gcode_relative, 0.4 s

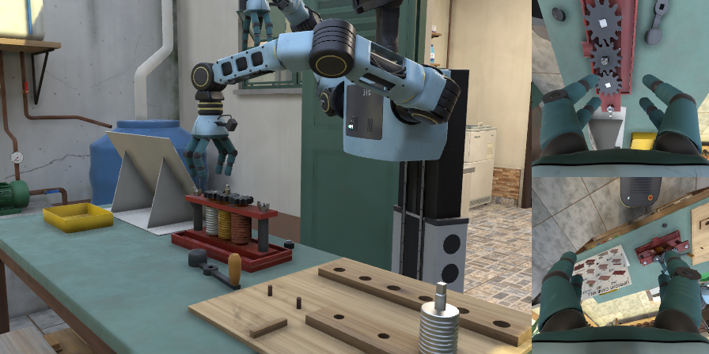R 349 -219 530, 0 0 -100, 0 100 0, 112, tips 19 -66 131, 19 66 131, -19 66 131, -19 -66 131. L 541 31 199, 1 1 -100, 91 42 1, 57, tips 19 37 131, 19 -37 131, -19 -37 131, -19 37 131. Base. Camera 780 1183 363, -31 -94 -15, -95 31 0

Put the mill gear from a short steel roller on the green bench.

T1 G91 G1 X0.1 Y-0.6 Z-0.1
T2 G91 G1 X-8.5 Y-16.0 Z-20.7 A-0.2 B0.1 C0.4 S56.9
